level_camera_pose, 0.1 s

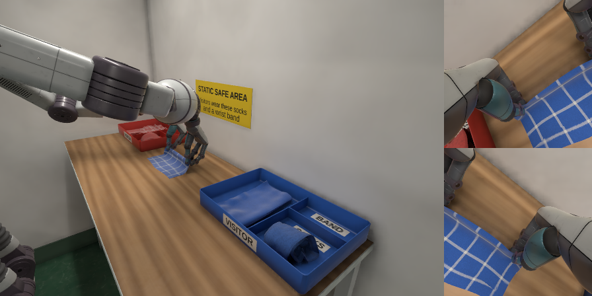R -137 434 972, -33 91 -27, 69 42 59, 0, tips 20 47 154, 31 61 154, 5 59 154. L -252 435 1133, -36 90 -22, -77 -43 -48, 0, tips 21 -46 154, 30 -62 155, 5 -58 153. Base. Camera 477, 0 36 93, 100 -1 0
R466608493467591473569542559000t500500500i500500500m500500500 L437609533464590478423457452000t500500500i500500500m500500500 B500500500

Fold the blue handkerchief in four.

R465607493467591473569542559000t505533486i497479490m501491495 L436608533464591478423458452000t504465484i498522490m502507496
